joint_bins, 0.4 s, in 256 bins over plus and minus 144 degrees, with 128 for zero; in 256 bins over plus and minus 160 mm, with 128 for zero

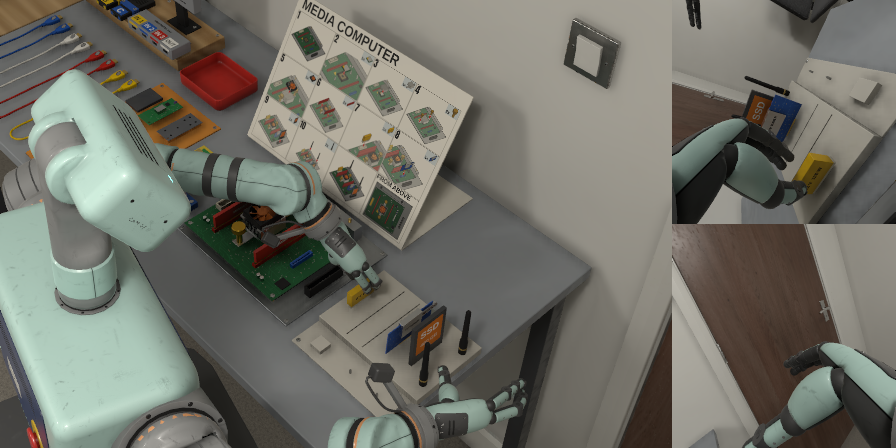R joints 1 14 -12 144 11 -72 111, 440 -177 257, 72 60 -34, 67 -74 11, 81, tips 13 -10 103, 18 89 104, 3 90 105. L joints 28 51 -36 106 80 -56 -28, 472 181 65, 34 2 -94, -24 97 -7, 24, tips 12 -21 104, 18 -58 106, 4 -58 105. Torso joints 289. Base. Camera -85 -733 1306, 34 61 -72, 88 -48 1

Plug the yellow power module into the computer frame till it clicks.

128 128 128 128 128 128 128 255 128 128 128 128 128 128 128 128 128 127 127 128 127 127 130 126 75 128 128 128 128 128 128 128 128 128 128 128 128 128
